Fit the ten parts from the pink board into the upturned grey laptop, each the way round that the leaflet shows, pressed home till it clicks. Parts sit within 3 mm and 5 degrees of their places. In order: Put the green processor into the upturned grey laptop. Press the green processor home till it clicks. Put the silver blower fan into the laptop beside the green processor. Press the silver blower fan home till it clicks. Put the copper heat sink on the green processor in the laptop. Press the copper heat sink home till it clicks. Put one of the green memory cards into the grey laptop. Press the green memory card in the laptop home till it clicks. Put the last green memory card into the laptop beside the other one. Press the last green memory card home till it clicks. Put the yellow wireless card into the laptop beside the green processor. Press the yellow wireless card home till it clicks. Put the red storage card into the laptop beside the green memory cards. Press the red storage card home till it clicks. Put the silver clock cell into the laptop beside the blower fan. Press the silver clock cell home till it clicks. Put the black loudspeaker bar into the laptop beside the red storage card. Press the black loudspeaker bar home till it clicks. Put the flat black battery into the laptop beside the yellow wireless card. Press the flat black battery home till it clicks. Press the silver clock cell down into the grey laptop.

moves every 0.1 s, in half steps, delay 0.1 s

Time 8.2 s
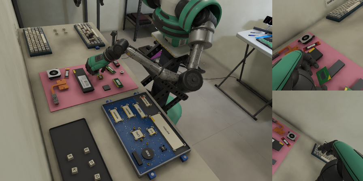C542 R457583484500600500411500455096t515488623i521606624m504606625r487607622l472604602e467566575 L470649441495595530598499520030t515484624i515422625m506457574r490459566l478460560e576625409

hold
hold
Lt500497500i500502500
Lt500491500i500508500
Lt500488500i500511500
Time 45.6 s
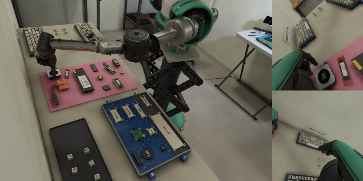C542 R451583504500600500401500483096t515488623i521606624m504606625r487607622l472604602e487566588 L421646429500600500549500413045t515494624i515413626m506456574r490460566l478461560e512587404

L502520501
L503510499
L501504498
L500500500
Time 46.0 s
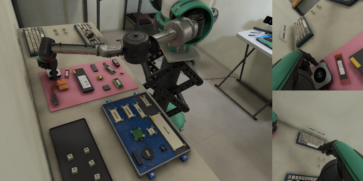C542 R451583504500600500401500483096t515488623i521606624m504606625r487607622l472604602e487566588 L421649429500600500549500413045t515494624i515413626m506456574r490460566l478461560e512589404

hold
Lt500498500i500502500
L500498500t500492500i500508500
Lt500488500i500511500
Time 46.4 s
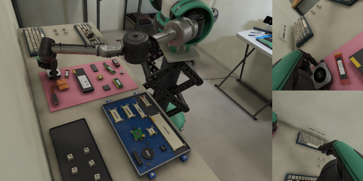C542 R451583504500600500401500483096t515488623i521606624m504606625r487607622l472604602e487566588 L421649429500600500549500413043t515493624i515414626m506456574r490460566l478461560e512589404

Lt500499500i500501500
Lt501495500i501505500m500500499r500500498l501500499
Lt501488499i502512499m500500497r500500497l501500497
Lt501483498i502516498r500500497
L500492500m500500497r500500497l501500497
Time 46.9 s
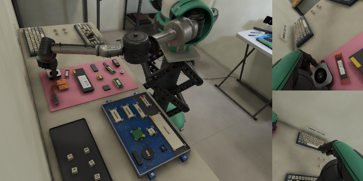C542 R451583504500600500401500483096t515488623i521606624m504606625r487607622l472604602e487566588 L421649429500600500549500413033t515486624i516420626m506456572r490460564l479461558e512589404

L500484500t501481497i501518497m500500497r500500497
L500472500m500500497r500500497l501500498
L502466501t501482497m500500497r500500497l500500498
L500464500m500500497l500500498
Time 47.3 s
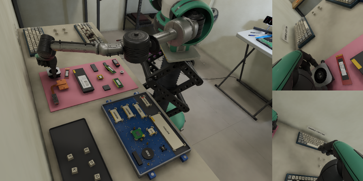C542 R451583504500600500401500483096t515488623i521606624m504606625r487607622l472604602e487566588 L421644429500600500549500413033t515486624i515420626m506456568r490460560l479461555e512587403

L501470498m500500497r500499497l500500498
L501482498
Lm500500497r500499498l500499498
hold
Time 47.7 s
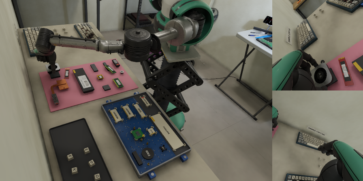C542 R451583504500600500401500483096t515488623i521606624m504606625r487607622l472604602e487566588 L421640429500600500549500413033t515486624i515420626m506456565r490459558l479461553e513585403

hold
L501480498m500499499r500499499l500499499e502482497
L505458496
L522436481
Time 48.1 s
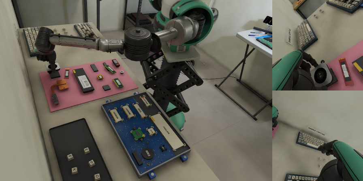C542 R451583504500600500401500483096t515488623i521606624m504606625r487607622l472604602e487566588 L421636428500600500549500413033t515486624i515420626m506455563r490458556l478459551e513582402

L545434462r499498499l500499500
L570450437
L588478423
L598494415
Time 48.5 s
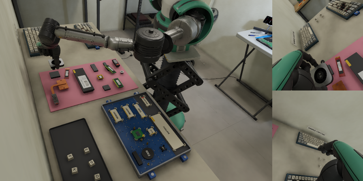C542 R451583504500600500402500483096t515488623i521606624m504606625r487607622l472604602e487566588 L432627420499600500549500413033t515486624i515420626m506455563r490457556l478458551e521579393

L599498413e597496440
L598500415e592494451
L598500415
L599500413499502497500
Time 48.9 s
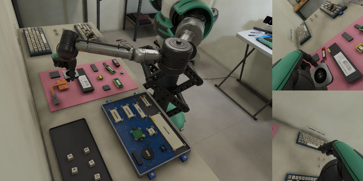C542 R451583504500600500401500483096t515488623i521606624m504606625r487607622l472604602e487566588 L452627402499600500549500413033t515486624i515420626m506455563r490457556l478458551e541578380

L599500413
L598500415
L598500415
L599500413
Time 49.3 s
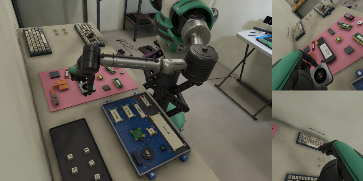C542 R451583504500600500401500483096t515488623i521606624m504606625r487607622l472604602e487566588 L472626385500600500549500413033t515486624i515420626m506455563r490457556l478458551e560579375

L598500415501502498500
L596500414
L596500414
L596500414
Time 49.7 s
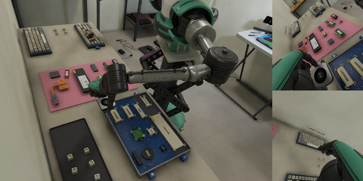C542 R451583504500600500401500483096t515488623i521606624m504606625r487607622l472604602e487566588 L495627365500600500548501412033t515486624i515420626m506455563r490457556l478458551e579578374

L597498417501500498500
L598498415
L595500416e524504503
L593508419499502497500e513506501
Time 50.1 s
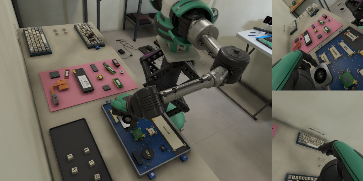C542 R451583504499600500401499483096t515488623i521606624m504606625r487607622l472604602e487566588 L515627347500600501548501413033t515486624i515420626m506455563r490457556l478458551e587578376

L586520426e506506499
L564542443
L541564464
L520564484
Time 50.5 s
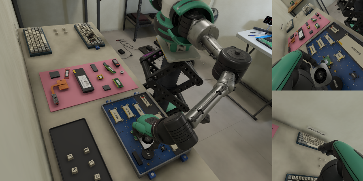C542 R451583504499600500402499483096t515488623i521606624m504606625r487607622l472604602e487566588 L529633336500600501548501412033t515486624i515420626m506455563r490457556l478458551e587578376

L506548494
L500526500
L500508500500500500500
hold
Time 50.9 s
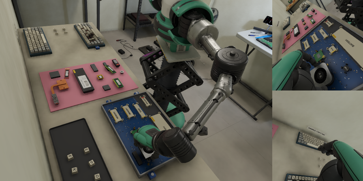C542 R451583504500600500401500483096t515488623i521606624m504606625r487607622l472604602e487566588 L530642335501600501548501412033t515486624i515420626m506455563r490457556l478458551e585579376

hold
L502508501500498500500
L504516500
L506512499500498500500
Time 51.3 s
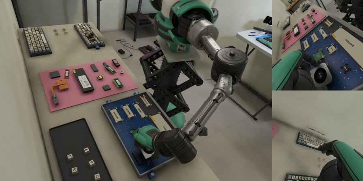C542 R451583504500600500401500483096t515488623i521606624m504606625r487607622l472604602e487566588 L530643335501600501548501413033t515486624i515420626m506455563r490457556l478458551e586579376

L501504498
L500500500
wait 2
L500506500
L500512500
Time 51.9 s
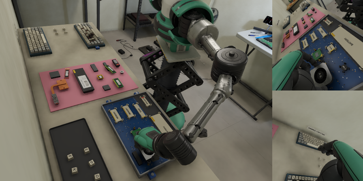C542 R451583504500600500401500483096t515488623i521606624m504606625r487607622l472604602e487566588 L531644335501600501549501413033t515486624i515420626m506455563r490457556l478458551e585579376

L500514500
L500512500
L500508500
hold
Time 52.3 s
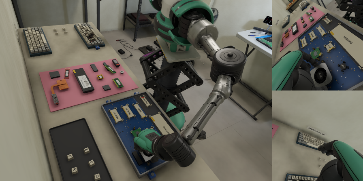C542 R451583504500600500401500483096t515488623i521606624m504606625r487607622l472604602e487566588 L531647334501600501549501413033t515486624i515420626m506455563r490457556l478458551e585579375

hold
Lt501486498i501514498
Lt500495500i500505500
Lt500501500i500499500
Lt500501500i500499500
Lt500501500i500498500
Lt500502500i500498500
Lt500502500i500498500
Li500499500m500500501
Lm500501505r500501502l500500503
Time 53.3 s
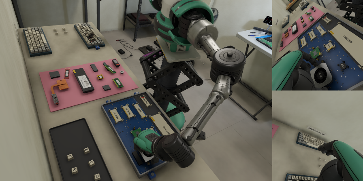C542 R451583504500600500401500483096t515488623i521606624m504606625r487607622l472604602e487566588 L531647334501600501549501413039t515490624i515417626m506455563r490457556l478458551e584579375

L502492501m500502507r500502506l501502505
L502484501m500501507r501504505l501503506
L500480500m500500506r500502505l500501503
L499484502t499497500i500502500m500499505r500501505l501501504
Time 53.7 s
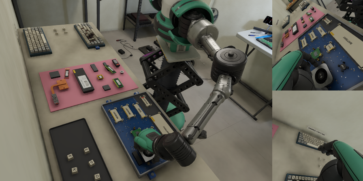C542 R451583504500600500401500483096t515488623i521606624m504606625r487607622l472604602e487566588 L531645334500600501549501413038t515490624i515417626m506457571r490460562l478461557e585579376

L500490500499498502500t499492500i500508500
L504496498496498502500t500499500i500501500m500500501
Lt501494499i501505499m500500499r500499500l500500499
Lt500499500i500503500m500501500r500500501l500499500
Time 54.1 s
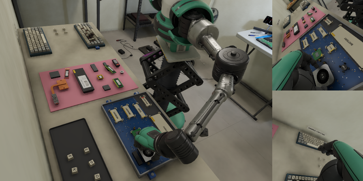C542 R451583504500600500401500483096t515488623i521606624m504606625r487607622l472604602e487566588 L531644334500600500550500413033t515486624i515421626m506456574r490460566l479461560e587579376

Lt500496500i500505500m500500501l500500501
Lt500496500i500504500m500500501l500500501
Lt500496500i500505500
Lt500496500
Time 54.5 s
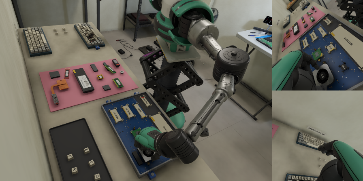C542 R451583504500600500401500483096t515488623i521606624m504606625r487607622l472604602e487566588 L531644334500600499550500413024t515481624i515426625m506457575r490460566l478461560e587579376

Lt500499500i499500500
Lt500495499i500505499m500500499r500499499l501500499
Lt500499500i500501500m499500500
Lt500497500i501504500m500500499
Lt500491498i501509498m500500498r500500498l500500498
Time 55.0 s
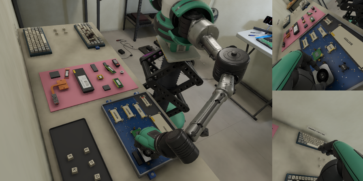C542 R451583504500600500401500483096t515488623i521606624m504606625r487607622l472604602e487566588 L531643334499600499550500413018t515477624i515430625m506457574r490460566l479461559e587579376

Lt500500501i500499500m500500501r500500501l500500501
L500502500t500503501m500500501r500500501l500500501
L500506500
L500506500
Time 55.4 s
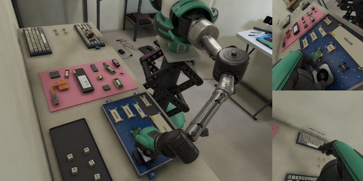C542 R451583504500600500401500483096t515488623i521606624m504606625r487607622l472604602e487566588 L531644334499600499550500413017t515476624i516431625m506457574r490460566l479461560e587579376

L502506501i499499500
hold
hold
hold
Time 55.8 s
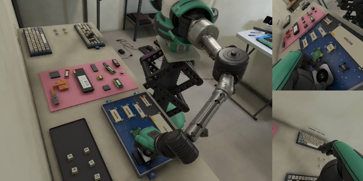C542 R451583504500600500401499483096t515488623i521606624m504606625r487607622l472604602e487566588 L531644334499600500550500413018t515477625i515431625m506457574r490460566l479461560e587579376

L501514498i499498501
L501522498
L501532498i499497501
L502540497t500499500
Li499495502
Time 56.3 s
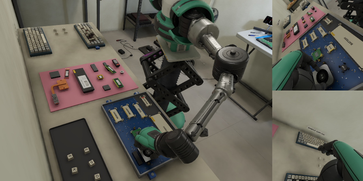C542 R452583505499600499402499483096t515488623i521606624m504606625r487607622l472604602e487566588 L531644335498600499550500413019t515479624i515433625m506457574r490460566l479461560e586579376

Lt500500499i499491502
L501528494i500489502
L503518492i500488502
L503506495t500500501i499486502
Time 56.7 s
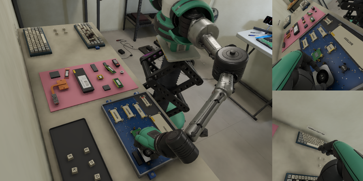C542 R451584505500600500401499483096t515488623i521606624m504606625r487607622l472604602e487566588 L531644335498600500550501413019t515479624i515433625m506457574r490460566l479461560e586579376

L502498497t500500501
L500498500i499487501
hold
Li500503499
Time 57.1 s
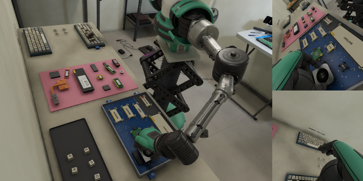C542 R451583504500600500401500483096t515488623i521606624m504606625r487607622l472604602e487566588 L531644334499600500550500413026t515479625i514419626m506457574r490460566l479461560e587579376

Li500508499
hold
L500490500
L500470500i500502500
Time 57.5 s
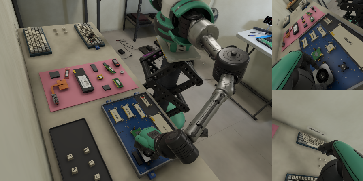C542 R451583504499600500401499483096t515488623i521606624m504606625r487607622l472604602e487566588 L531644334500600499550500413023t515479625i515426625m506457574r490460566l479461560e587579376

L500452500
L500446500
L500456500
L500476500
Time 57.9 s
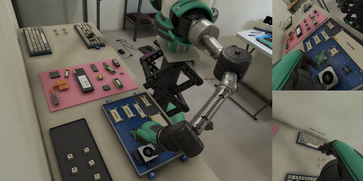C542 R451583504499600500401499483096t515488623i521606624m504606625r487607622l472604602e487566588 L531634334499600499550500413022t515479625i515427625m506457574r490460566l479461560e589578376

hold
hold
hold
Lt500503501i501497501m500500503
Lt500511501i502487502m499497518
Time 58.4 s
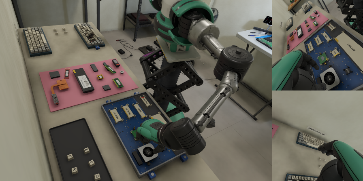C542 R451583504500600500401500483096t515488623i521606624m504606625r487607622l472604602e487566588 L531633334499600499550500413022t515479625i515427626m506457574r490460566l479461560e589578376

Lt500523501i505477501m498478541
Lt500527498i504477498m498455545
Lt500521497i507482497m501444529
Lm502462508
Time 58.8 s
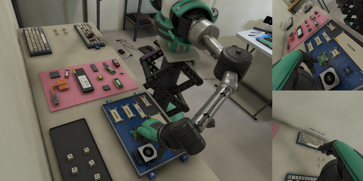C542 R451583504500600500401500483096t515488623i521606624m504606625r487607622l472604602e487566588 L531633334500600499550500413085t515507624i521401626m504414625r490460566l479461560e589578376

Lm502479500
hold
hold
L495480504t500492501i500504500m500506500
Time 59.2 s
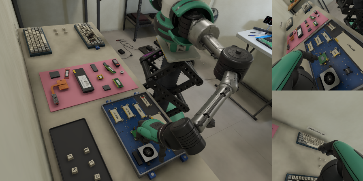C542 R451583504500600500401500483096t515488623i521606624m504606625r487607622l472604602e487566588 L531633334500600499550500413096t515512623i524396625m506394626r490460566l479461560e589578376

L488464511t500491501i500510500m500512499
L461466532i500510500m500511500
L434478553t500495500m500505500
L410490571502500501500t500496500i500501499m500503500
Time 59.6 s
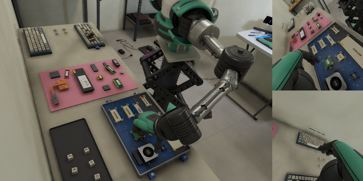C542 R451583504499600500401499483096t515488623i521606624m504606625r487607622l472604602e487566588 L526628338500600499550500413081t515503624i524408626m506405625r490460566l479461560e589577376

L402498578t500494501m500503500
L400500581t500498500m500502500
L400500581502500501500
L400500581
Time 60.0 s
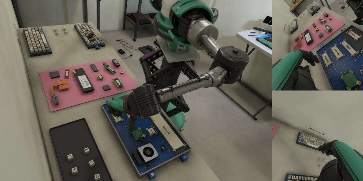C542 R451583504500600500401500483096t515488623i521606624m504606625r487607622l472604602e487566588 L503627356500600500550500413075t515498624i524408625m506408625r490460566l479461560e582578375

L400500581
L400500581502500501500
L400500581503500502500
L400500581e429496500
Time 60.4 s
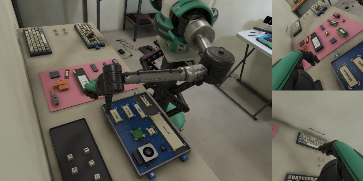C542 R451583504499600500401499483096t515488623i521606624m504606625r487607622l472604602e487566588 L482627373500600501550501413076t515499624i524408625m506408625r490460566l479461560e569579374

L400500581e425496507
L400496581e417498512
L401502582502500501500e416502518
L401500579
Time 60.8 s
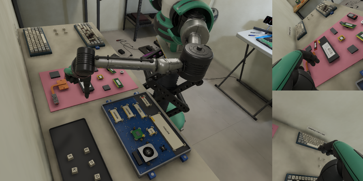C542 R451583504499600500401499483096t515488623i521606624m504606625r487607622l472604602e487566588 L464627388500600502550502413076t515499624i524408625m506408625r490460566l479461560e557579375

L401500579
L401502579501498503500
L406510575
L425534559501500503500
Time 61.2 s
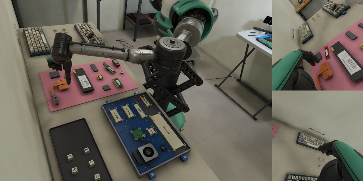C542 R451583504499600500401499483096t515488623i521606624m504606625r487607622l472604602e487566588 L441628406499600503550503414076t515499624i524408625m506408625r490460566l479461560e533579384

L447556543
L473560521e472518522
L491548506
L501526498
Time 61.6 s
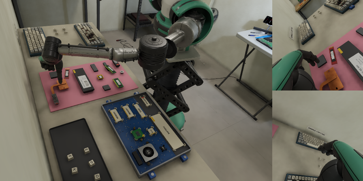C542 R451583504500600500401500483096t515488623i521606624m504606625r487607622l472604602e487566588 L433637412499600503550503413076t515499624i524408625m506408625r490460566l479461560e525583390

L503512499
hold
hold
L504516498
L507532497
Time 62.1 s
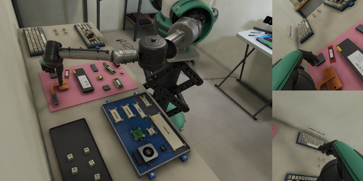C542 R451583504500600500401500483096t515488623i521606624m504606625r487607622l472604602e487566588 L433640412498600503550503413076t515499624i524408625m506408625r490460566l479461560e525584390

L507542497
L505538496
L503532499
L502522501
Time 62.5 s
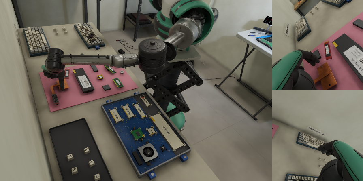C542 R451583504500600500401500483096t515488623i521606624m504606625r487607622l472604602e487566588 L434648411498600503550503413076t515499624i524408625m506408625r490460566l479461560e526588390

L502512501
hold
hold
Lt500494500i500507500m500506500
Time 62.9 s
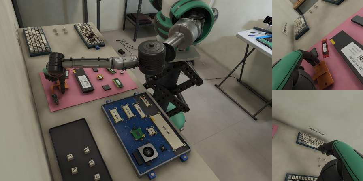C542 R451583504500600500401499483096t515488623i521606624m504606625r487607622l472604602e487566588 L434650411498600503550503413076t515498624i524408625m506408625r490460566l479461560e526588390

Lt500488500i500512500m500511500
Lt500496500i500502500m500501500
Lt501490500i500502500m500502500r500500498l500500499
Lt501487500i500504500m500503499r500500497l500500497
Lt501486500m500506499r500500497l501500497
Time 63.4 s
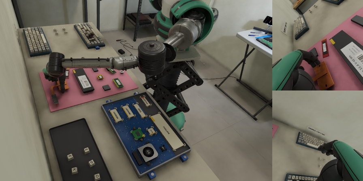C542 R451583504500600500401500483096t515488623i521606624m504606625r487607622l472604602e487566588 L435650411498600503550503413065t515494624i524414625m506413625r490460566l479461559e526588390

L499496502t501487500i499506500r500500497
L499486502i499506500m500505500r500500497l501499498
L500466500i499507500r500500497l500500498
L500444500t500488499r500500497l500500498e503472492
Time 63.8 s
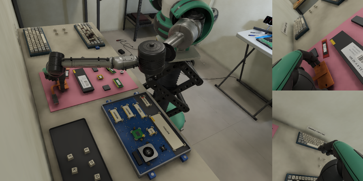C542 R451583504500600500401500483096t515488623i521606624m504606625r487607622l472604602e487566588 L434649411498600503550503413062t515491625i523415625m506414625r490460561l479460555e526587390

L500426500i500507500m500506499r500500497l500500498
L500416500
L500422500r500499498l500499498
L500438500
